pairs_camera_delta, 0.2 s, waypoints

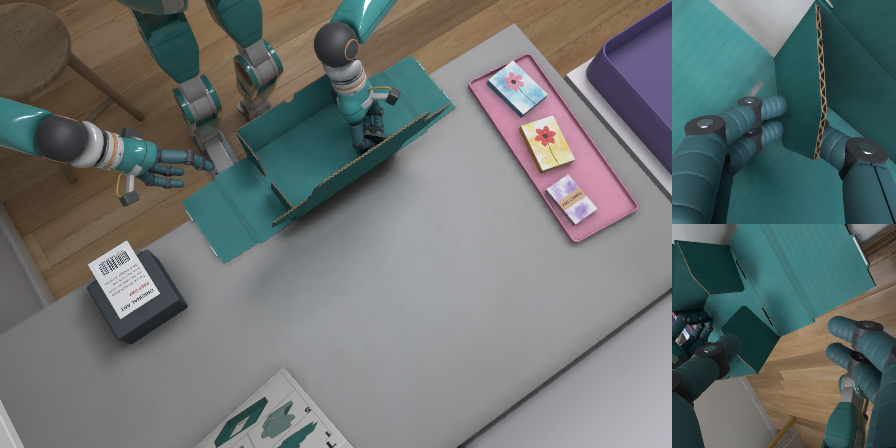R -259 -93 1114, 66 15 74, -75 18 63, 67, tips 0 -43 145, 12 41 146, -12 42 146. L 67 -161 1201, 29 55 78, -32 82 -47, 0, tips 0 9 145, 12 -5 145, -12 -7 147. Base. Camera 1948, 1 -29 -96

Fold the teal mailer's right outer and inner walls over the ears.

R: position x=-32 y=+28 z=+30 rotation rx=+11.8 ry=+9.7 rz=+5.0 grip=-1 thumb thumb_x=+0 thumb_y=-1 thumb_z=+0 index index_x=+0 index_y=+0 index_z=+0 middle middle_x=+0 middle_y=+0 middle_z=+0 | L: position x=+1 y=+1 z=+8 rotation rx=+0.4 ry=-0.5 rz=+0.6 thumb thumb_x=+0 thumb_y=-23 thumb_z=-13 index index_x=+0 index_y=+11 index_z=-4 middle middle_x=+0 middle_y=+21 middle_z=-12 | base forward=+0 left=+0 turn_left=+0.0
